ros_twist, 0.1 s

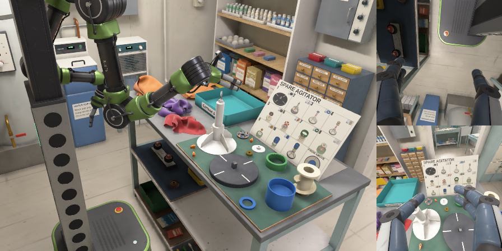R 487 -394 1229, 91 0 -42, 0 -100 0, 57, tips 0 -38 145, 12 37 147, -12 37 147. L 152 220 845, 10 0 -99, -99 0 -10, 126, tips 0 75 145, 12 -74 147, -12 -74 147. Base. Camera -195 -1216 1645, 45 74 -50, 86 -50 3

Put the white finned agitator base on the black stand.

right_twist: {linear: {x: -0.022, y: 0.113, z: -0.190}, angular: {x: 0.00, y: 0.00, z: 0.00}}
right_gripper: {position: 0.057}
right_thumb: {thumb_x: 0.000, thumb_y: 0.000, thumb_z: 0.000}
right_index: {index_x: 0.000, index_y: 0.000, index_z: 0.000}
right_middle: {middle_x: 0.000, middle_y: 0.000, middle_z: 0.000}
left_twist: {linear: {x: 0.000, y: 0.000, z: 0.000}, angular: {x: 0.00, y: 0.00, z: 0.00}}
left_gripper: {position: 0.126}
left_thumb: {thumb_x: 0.000, thumb_y: 0.000, thumb_z: 0.000}
left_index: {index_x: 0.000, index_y: 0.000, index_z: 0.000}
left_middle: {middle_x: 0.000, middle_y: 0.000, middle_z: 0.000}
cmd_vel: {linear: {x: 0.000, y: 0.000}, angular: {z: 0.00}}
